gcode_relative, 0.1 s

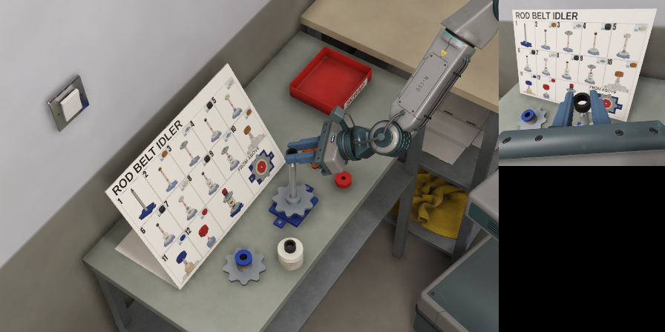R 428 516 208, 73 53 -43, 59 -81 0, 23. Camera -399 1219 1621, 49 -35 -80, -64 -76 -6

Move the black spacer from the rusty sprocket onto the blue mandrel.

G91 G1 X0.0 Y0.0 Z-5.7 A0.0 B0.0 C0.0 S18.0
